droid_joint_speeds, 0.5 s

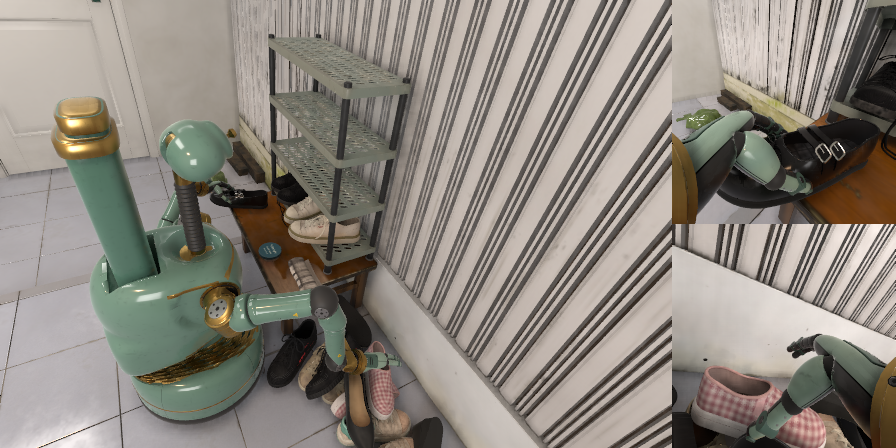R joints 117 25 -17 106 -25 52 38, 457 -329 194, 43 23 -87, 81 -53 25, 81, tips 12 -18 100, 18 96 100, 3 96 101. L joints 146 146 82 111 75 72 -138, 256 496 316, 69 -34 -64, -43 -90 1, 66, tips 12 -1 105, 18 -76 106, 4 -81 105. Torso joints 15. Camera -5 -727 1150, 42 66 -62, 88 -47 9

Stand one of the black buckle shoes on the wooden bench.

[0.00, 0.00, 0.00, 0.00, 0.00, 0.00, 0.00, 0.00, 0.000, 0.000, 0.000, 0.000, 0.000, 0.000, 0.000, 0.000, 0.000, -0.19, 0.00, -0.16, 0.01, 0.03, -0.31, 0.07, 0.18, -0.011, 0.096, 0.020, 0.003, -0.061, 0.006, 0.000, -0.038, 0.002, -0.001]
